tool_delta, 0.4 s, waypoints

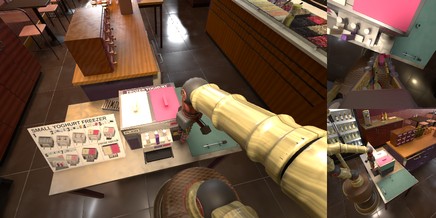R 96 578 279, 1 100 0, 80 -1 59, 16. Base. Camera 884, 0 81 58, 100 0 0

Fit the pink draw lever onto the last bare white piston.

R510453488501500448484 B500500500
